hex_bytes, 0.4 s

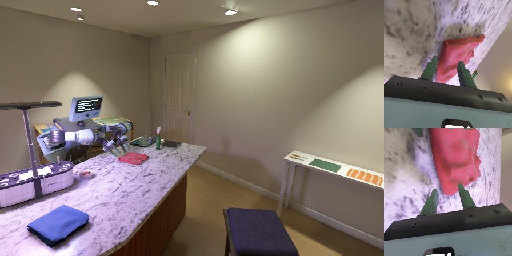R -619 674 1582, 71 70 -6, 67 -70 -24, 44. L -574 673 1693, 57 70 -44, 66 -70 -27, 44. Base. Camera 727, 1 25 97, 100 -5 0

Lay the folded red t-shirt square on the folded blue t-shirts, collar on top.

7E57BF89A7A77F97EA99081C7BF89F7A07FC80D98A800800800
